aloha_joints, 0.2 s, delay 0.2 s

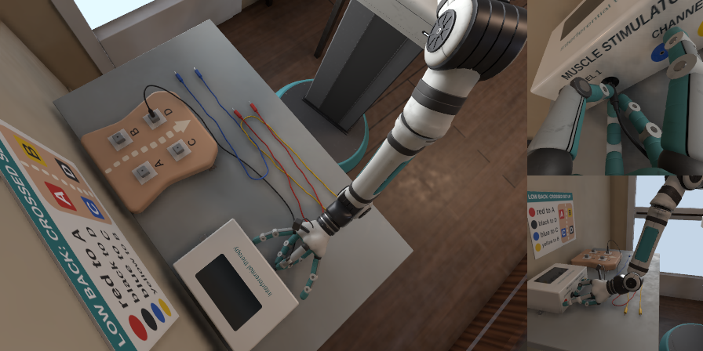R joints -28 78 82 45 -50 164, 753 218 33, 90 -13 -42, -41 5 -91, 7, tips 0 -17 145, 90 -29 145, 6 6 148, -7 5 147, -90 -29 144. Torso joints 760. Base. Camera 828 104 804, -29 -10 -95, -64 76 11
[-0.491, 1.355, 1.435, 0.784, -0.875, 2.860, 0.04, 0.000, -0.017, 0.145, 0.090, -0.029, 0.145, 0.006, 0.006, 0.148, -0.007, 0.005, 0.147, -0.090, -0.029, 0.144, 0.760, 0.000, 0.000, 0.000]

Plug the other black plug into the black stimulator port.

[-0.493, 1.350, 1.440, 0.787, -0.875, 2.861, 0.11, 0.000, -0.019, 0.147, 0.109, -0.036, 0.133, 0.012, 0.015, 0.148, -0.011, 0.016, 0.147, -0.109, -0.036, 0.132, 0.760, 0.000, 0.000, 0.000]
